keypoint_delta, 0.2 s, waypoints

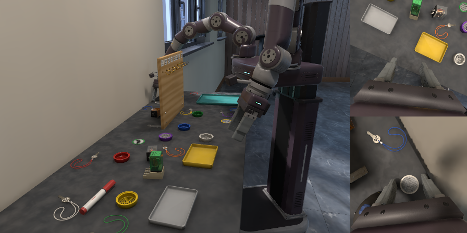R -123 409 1503, -23 92 -33, -81 1 58, 66. L 165 286 665, -42 91 1, 3 1 100, 62. Base. Camera 429, -1 33 94, 100 4 0

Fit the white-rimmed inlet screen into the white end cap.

R500503500499501500499499501 L500500500501501499499500499 B500499500
